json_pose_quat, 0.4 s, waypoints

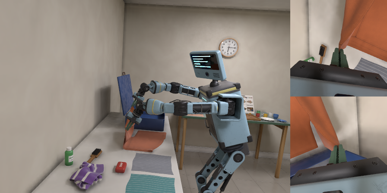R 751 -202 265, 48 -1 -88, 88 1 48, 4. L 738 182 164, 47 0 -88, -88 -2 -47, 3. Base. Camera 529 1685 662, 6 -99 -16, -100 -7 6
{"right": {"position": [0.751, -0.202, 0.265], "rotation": [0.179, 0.683, 0.686, 0.172], "gripper": 0.004}, "left": {"position": [0.738, 0.182, 0.164], "rotation": [0.170, -0.692, 0.680, -0.175], "gripper": 0.003}, "base": [0.000, 0.000, 0.000]}

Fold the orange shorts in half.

{"right": {"position": [0.761, -0.202, 0.253], "rotation": [0.187, 0.681, 0.685, 0.179], "gripper": 0.000}, "left": {"position": [0.750, 0.183, 0.154], "rotation": [0.180, -0.690, 0.677, -0.183], "gripper": 0.005}}
